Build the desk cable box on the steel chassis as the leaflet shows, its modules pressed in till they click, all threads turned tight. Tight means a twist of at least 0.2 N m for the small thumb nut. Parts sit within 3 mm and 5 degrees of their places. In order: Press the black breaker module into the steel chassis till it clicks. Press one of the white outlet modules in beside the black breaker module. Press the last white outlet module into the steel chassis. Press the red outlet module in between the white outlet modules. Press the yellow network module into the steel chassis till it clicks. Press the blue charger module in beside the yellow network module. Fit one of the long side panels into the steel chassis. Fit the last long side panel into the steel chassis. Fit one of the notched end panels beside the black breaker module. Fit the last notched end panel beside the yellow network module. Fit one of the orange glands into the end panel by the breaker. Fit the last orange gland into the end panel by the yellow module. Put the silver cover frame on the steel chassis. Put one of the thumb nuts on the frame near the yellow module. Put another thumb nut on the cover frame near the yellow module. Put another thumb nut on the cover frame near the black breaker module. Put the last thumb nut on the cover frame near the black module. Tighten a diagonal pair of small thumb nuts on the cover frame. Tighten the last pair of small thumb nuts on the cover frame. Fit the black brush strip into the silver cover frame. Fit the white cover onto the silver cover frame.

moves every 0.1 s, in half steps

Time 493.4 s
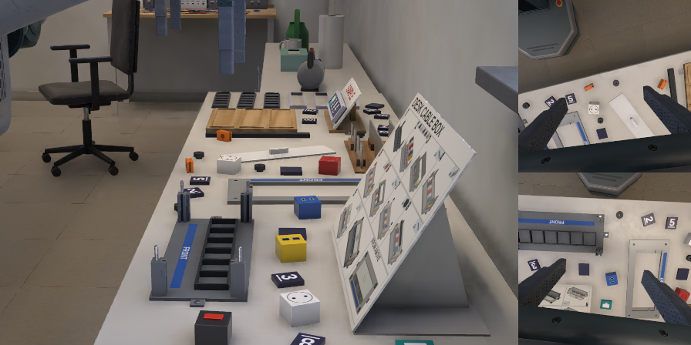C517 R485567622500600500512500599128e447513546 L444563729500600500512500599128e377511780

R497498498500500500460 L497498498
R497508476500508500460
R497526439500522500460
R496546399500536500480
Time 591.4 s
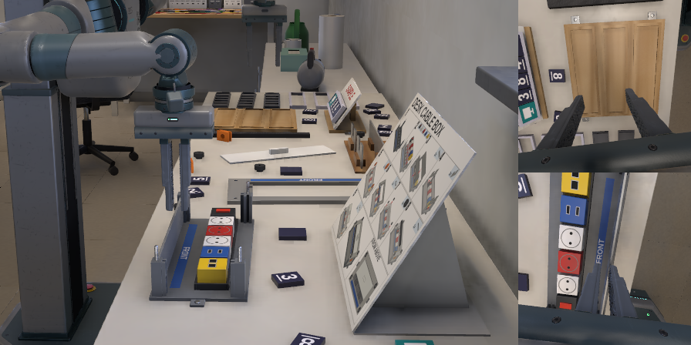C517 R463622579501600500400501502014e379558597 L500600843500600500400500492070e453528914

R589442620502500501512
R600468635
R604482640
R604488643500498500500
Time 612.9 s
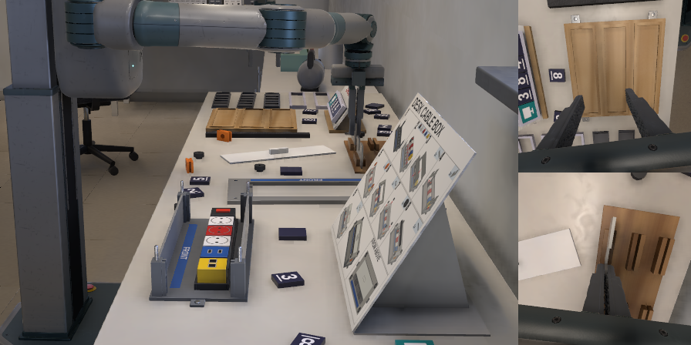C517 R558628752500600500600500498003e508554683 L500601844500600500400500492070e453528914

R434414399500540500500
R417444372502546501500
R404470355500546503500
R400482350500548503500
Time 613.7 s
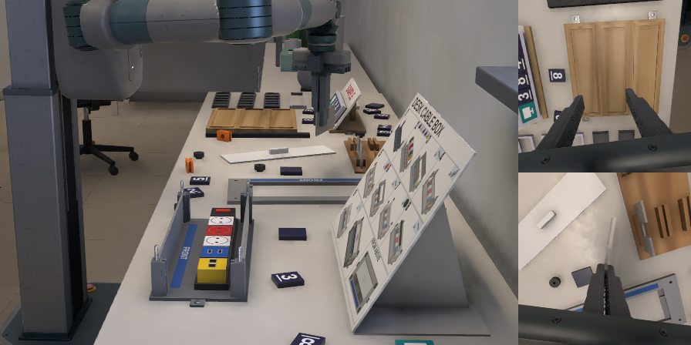C517 R531615712501600501587499451003e488545638 L500601844500600500400500492070e453529914

R398490346500548503500e381500371
R398490346500548503500e371500378
R399490349500548503500e358506382
R399490349499548502500e350508390
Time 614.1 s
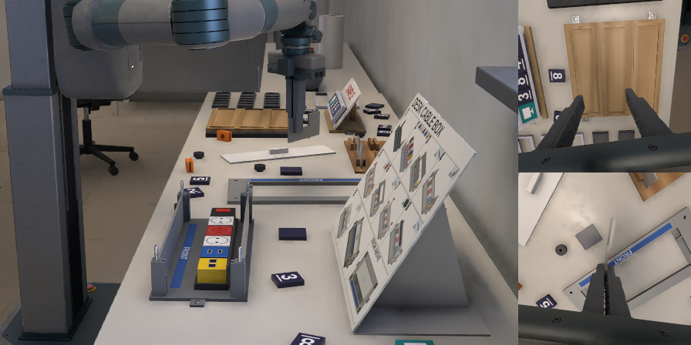C517 R517614691501600501574500433003e467545617 L500601843500600500400500492070e453529914

R399488349499548502500
R397490348499548502500
R397490348499548502500
R399490349499548502500
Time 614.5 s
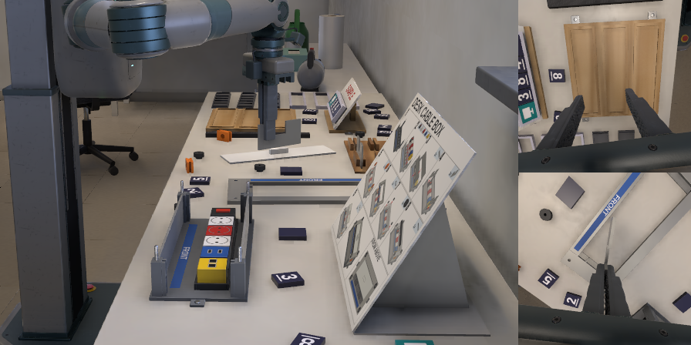C517 R500612664501600501552500414003e441547602 L500601843500600500400500492070e453528914

R399488349499548502500
R398488351499548502500
R398488351499548502500
R401490353499546502500e336534489
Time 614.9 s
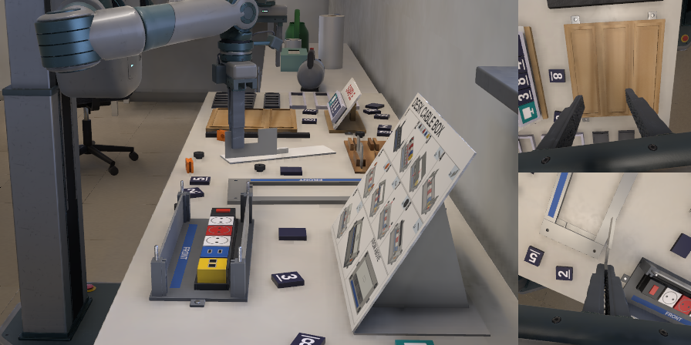C517 R484610641501600501528501404003e412552595 L500601843500600500400500492070e453528914

R405506361499544502500e348536500
R416526376499542502500e371536506
R438544411499534502500
R464552447497524500500
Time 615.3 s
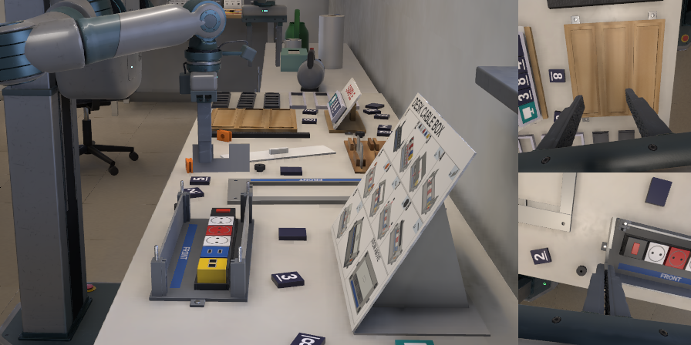C517 R471613620500600501505501400003e390557595 L500600843500600500400500492070e453529914

R483544478498514499500
R493528493
R496514499
hold
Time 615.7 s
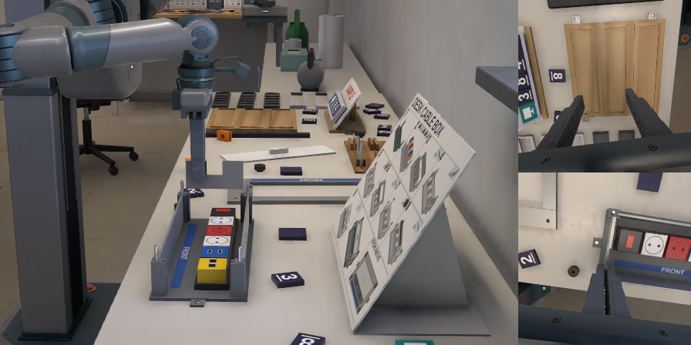C517 R469619617500600501499501400003e386558596 L500601843500600500400500492070e453529914

hold
hold
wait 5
R499498504
hold
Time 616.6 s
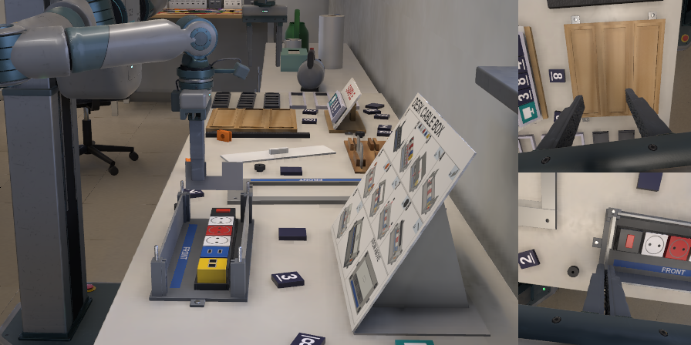C517 R469620617501600501499501400003e386558596 L500601843500600500400500492070e453529914

hold
hold
hold
R500502500
R500508500499500502500
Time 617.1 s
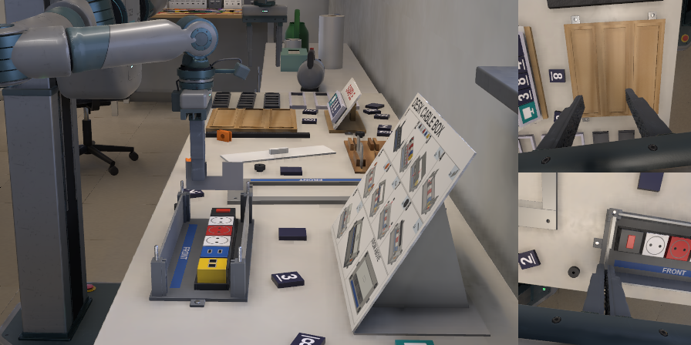C517 R469620618501600501499501400003e386558596 L500601843500600500400500492070e453529914

R500514500
R500516500
hold
hold
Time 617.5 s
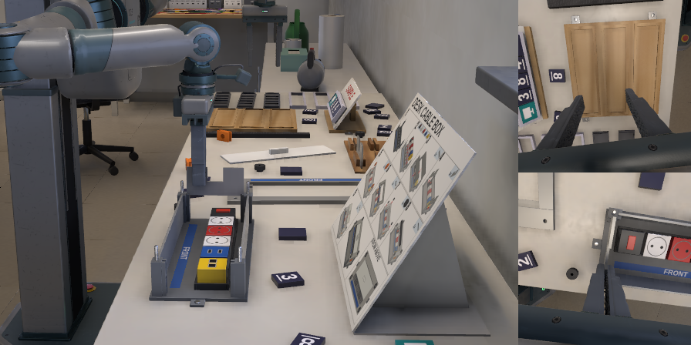C517 R469622618500600500498500400003e387558595 L500601843500600500400500492070e453529914

R497500500
hold
hold
hold
R499512502
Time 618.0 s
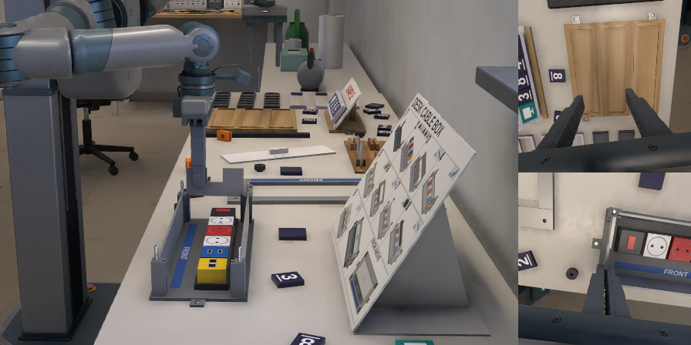C517 R469623618500600500499500400003e387558595 L500601843500600500400500492070e453529914

R499526502
R499542502
R499548502
R499550502
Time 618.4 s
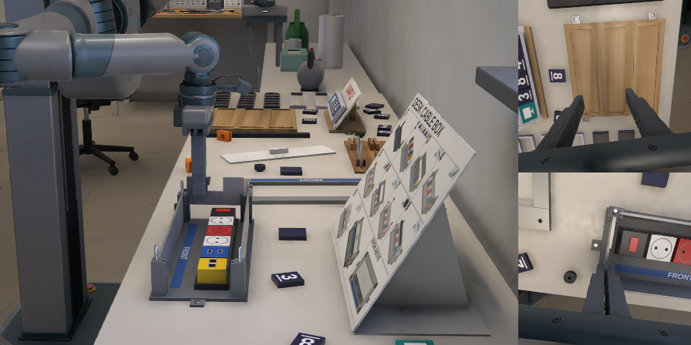C517 R469627618500600500498500400003e387557595 L500601843500600500400500492070e453529914

R497546500
R497536500
R497524500
hold
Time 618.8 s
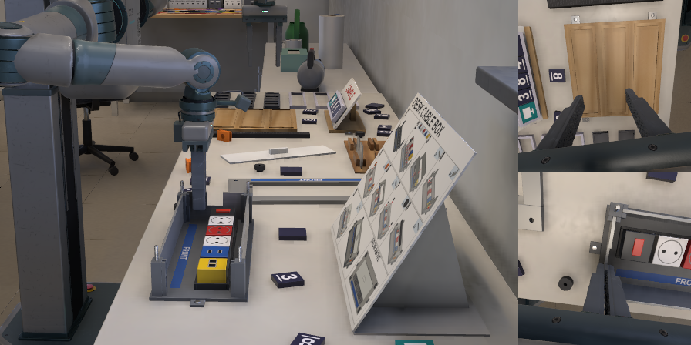C517 R469634618500600500498500400003e388557595 L500601843500600500400500492070e453529914

R499504502
hold
hold
R499498502
R499498502500500500510
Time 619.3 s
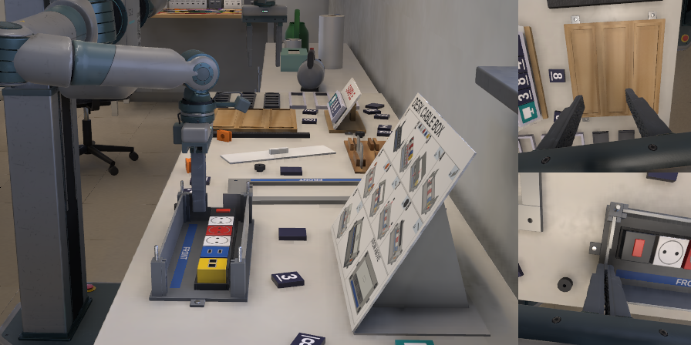C517 R469635618500600500498500400003e387557595 L500601843500600500400500492070e453529914

R499498502500500500509
hold
hold
hold
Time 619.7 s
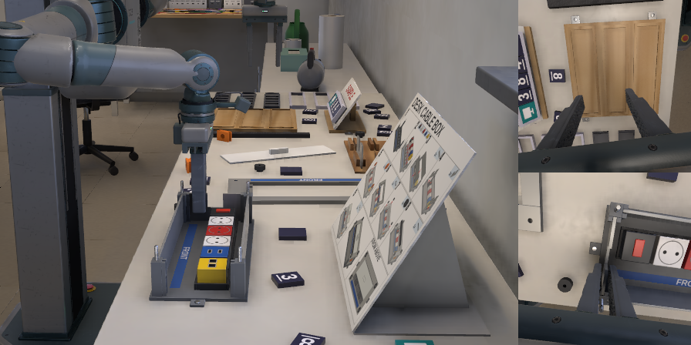C517 R469635618500600500498500400012e387557595 L500601843500600500400500492070e453529914

hold
R497470500
R497440500e496508502
R499408502
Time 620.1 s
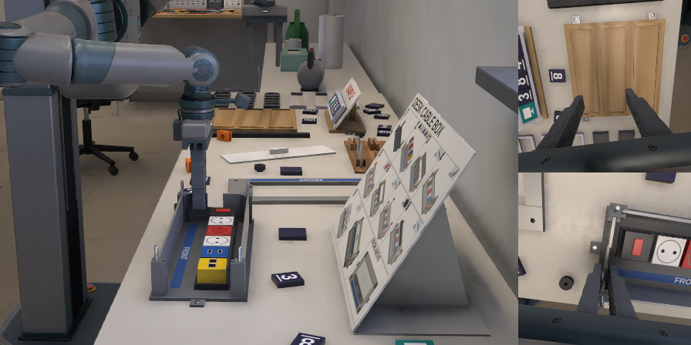C517 R469632618500600500498500400012e387557595 L500601843500600500400500492070e453529914

R504392505500498500500
R521388525500484500500
R546398553499466502500
R573430584499452502500
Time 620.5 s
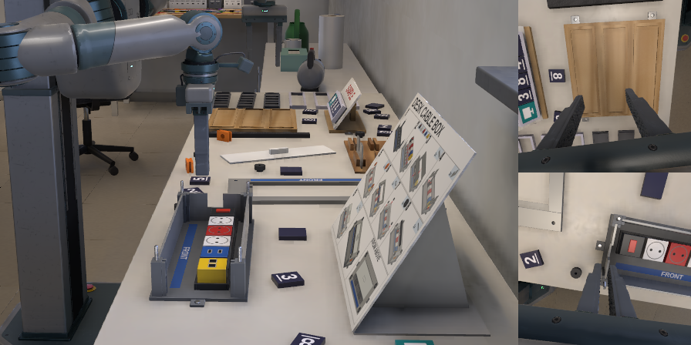C517 R472615621501600500505500400012e391557595 L500600843500600500400500492070e453529914

R594466606499446502514
R604496619502444501500
R608508624502444501500
R609512627502444501500e671472529
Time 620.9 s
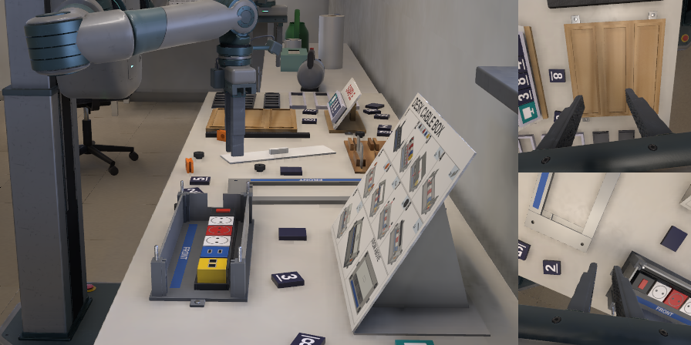C517 R488612638500600500535500406026e415552595 L500601843500600500400500492070e453529914

R609514627501444498500e670474540
R610514628501444498500e666476550
R610514625501444498500e664478563
R609514627501444498500
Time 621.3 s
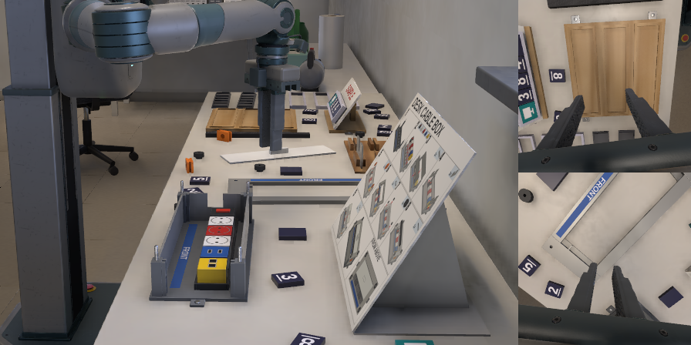C517 R503614655499600500558500419026e441548602 L500601843500600500400500492070e453528914

R610514625501446498500
R611512626501446498500
R611514626501444498500
R611514626501444498500
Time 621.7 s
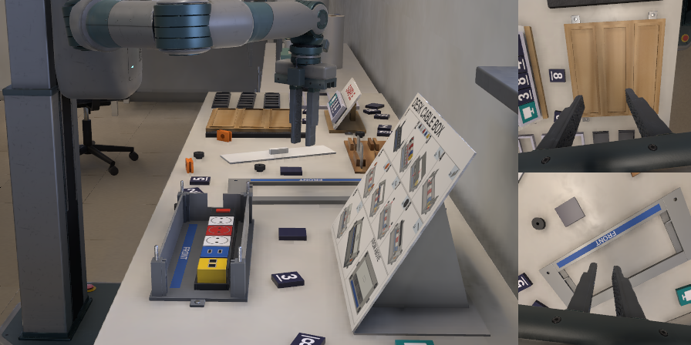C517 R523617677499600500582501443026e465547615 L500601843500600500400500492070e453529914

R611514626501444498500e627500615
R610514625501444498500
R609512622501446496500
R604512619501448496500
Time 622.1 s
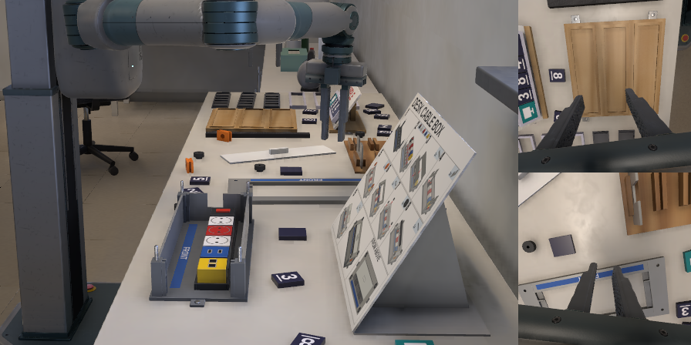C517 R541619697498600500596502471026e485547634 L500601844500600500400500492070e453529914

R599512610501450496500
R581510590501458498500
R561506566501468498500
R537502541501480498500
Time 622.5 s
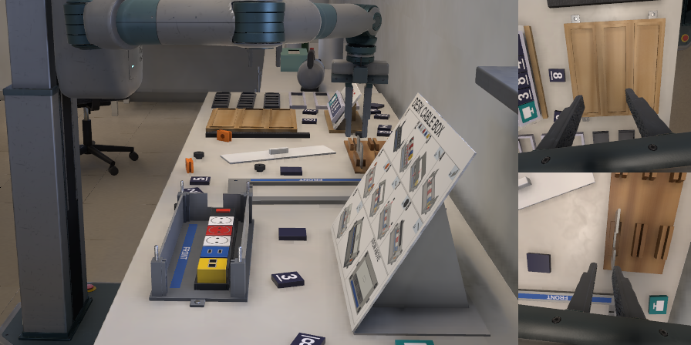C517 R555621713498600500600502495026e497549651 L500601844500600500400500492070e453529914

R521500522
R510500510
hold
hold
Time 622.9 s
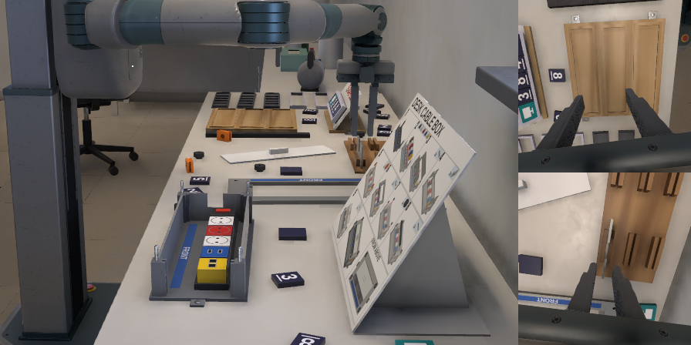C517 R558622716499600500600501499026e499549655 L500601844500600500400500492070e453529914

hold
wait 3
R498498496
R496498495
hold
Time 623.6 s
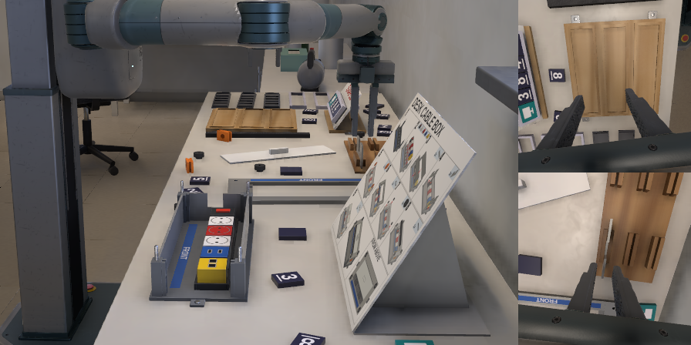C517 R558622715499600500600501499026e499549655 L500601844500600500400500492070e453529914

hold
hold
hold
R498518499
R498538499501498498500
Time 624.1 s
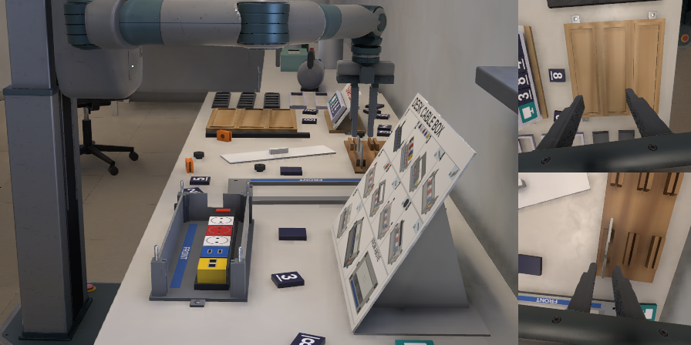C517 R558622715499600500600501499026e498549655 L500601844500600500400500492070e453529914

R498558499
R498562499
R497556498
R497546498
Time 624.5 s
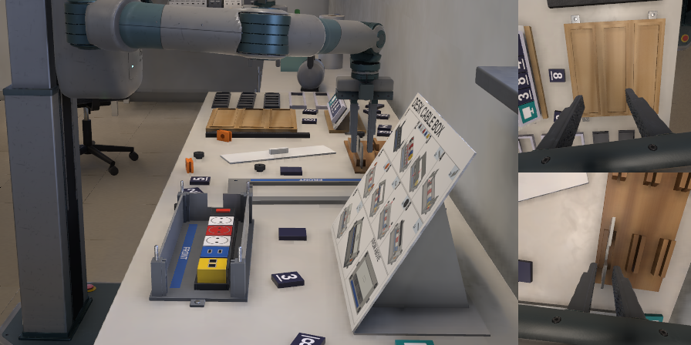C517 R558631715500600500600500500026e499555655 L500601844500600500400500492070e453529914

R498528499
R498514499
hold
hold
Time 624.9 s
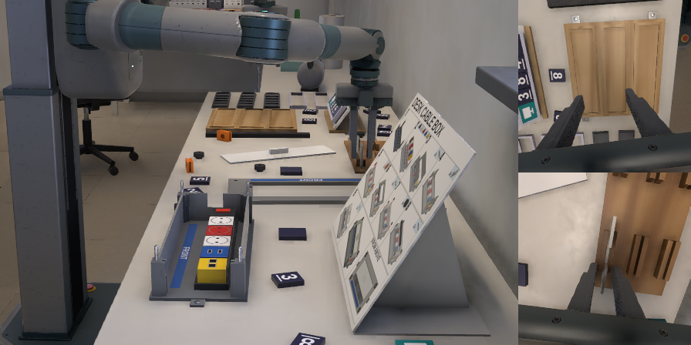C517 R558635715500600500600500500026e499557655 L500601844500600500400500492070e453529914

R498498499500500500474
hold
hold
hold
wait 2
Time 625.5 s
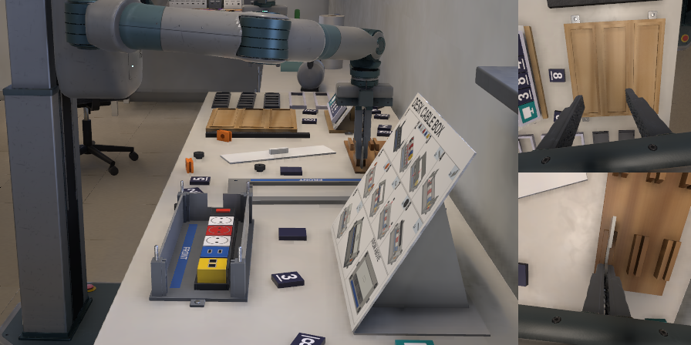C517 R558635715500600500600500500003e499557655 L500601844500600500400500492070e453529914

R498466499
R498438499
R498428499
R497442498
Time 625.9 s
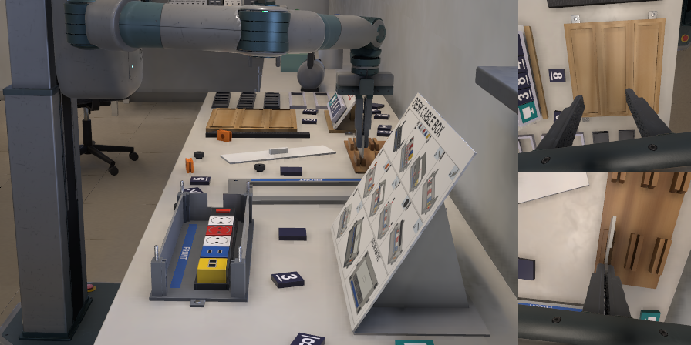C517 R558627715500600500600500500003e498553654 L500601844500600500400500492070e453529914

R497466498
hold
hold
hold
hold
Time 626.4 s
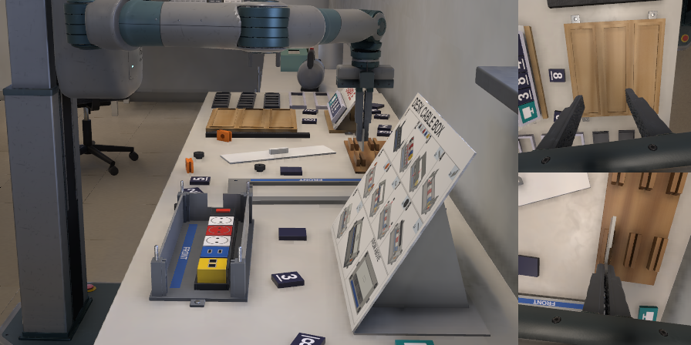C517 R558624715500600500600500500003e498551654 L500601844500600500400500492070e453529914

B499498500
B497492500
B493484500
B489475501
